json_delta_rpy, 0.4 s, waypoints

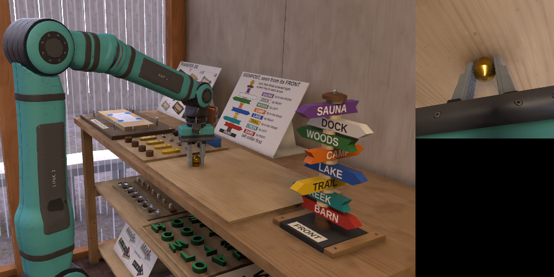R 587 109 846, 0 0 -100, -91 41 0, 29. Camera -241 -982 1288, 61 75 -26, 78 -62 1

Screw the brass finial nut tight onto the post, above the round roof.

{"arm": {"position": {"x": -2.5, "y": -38.3, "z": 70.7}, "rotation": {"roll": 0.0, "pitch": 0.1, "yaw": 1.0}, "grip": 0.00}}
